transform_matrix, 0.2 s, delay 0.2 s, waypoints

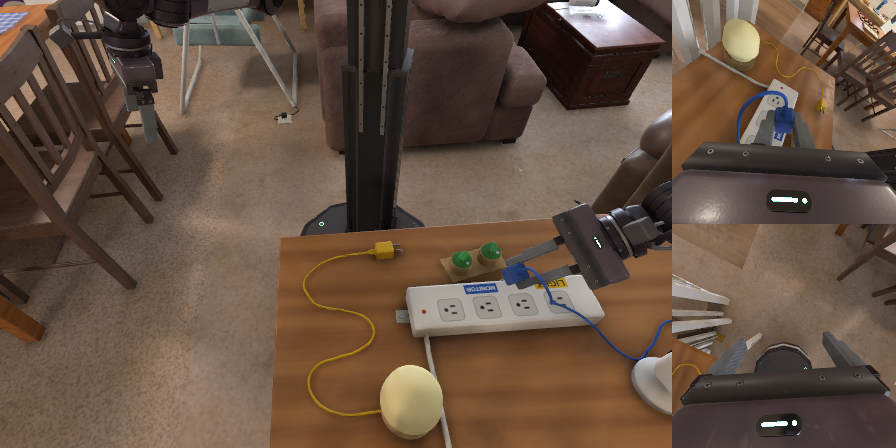R 327 -351 987, 19 -17 -97, -64 -77 0, 110. L 428 331 881, 29 -79 -55, -78 -52 34, 25. Base. Camera 798 171 1382, -61 -21 -77, -27 96 -5
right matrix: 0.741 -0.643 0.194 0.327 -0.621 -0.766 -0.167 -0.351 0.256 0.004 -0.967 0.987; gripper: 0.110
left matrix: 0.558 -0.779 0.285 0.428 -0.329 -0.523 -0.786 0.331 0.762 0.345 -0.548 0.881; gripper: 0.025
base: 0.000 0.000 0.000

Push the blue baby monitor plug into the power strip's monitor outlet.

right matrix: 0.745 -0.637 0.195 0.327 -0.615 -0.770 -0.168 -0.351 0.258 0.005 -0.966 0.987
left matrix: 0.159 -0.946 0.284 0.446 -0.458 -0.326 -0.827 0.311 0.874 0.002 -0.485 0.854; gripper: 0.000
base: -0.001 0.000 0.000
